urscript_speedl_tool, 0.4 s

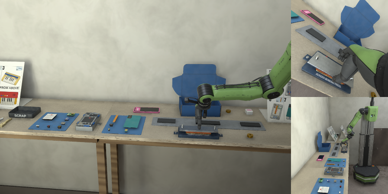R 266 613 1332, 2 100 1, 13 -1 99, 63, tips 15 8 125, 24 86 125, 7 86 125, -10 40 66. Base. Camera 675, 0 34 94, 100 0 0

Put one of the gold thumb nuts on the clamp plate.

speedl(in_tool([-0.001, 0.001, -0.035, -0.03, -0.02, 0.00]), a=5)
rq_move(88)
set_thumb([0.000, 0.000, 0.000])
set_index([0.000, 0.000, 0.000])
set_middle([0.000, 0.000, 0.000])
set_ring([0.000, 0.000, 0.002])
set_base([0.000, 0.000, 0.000])
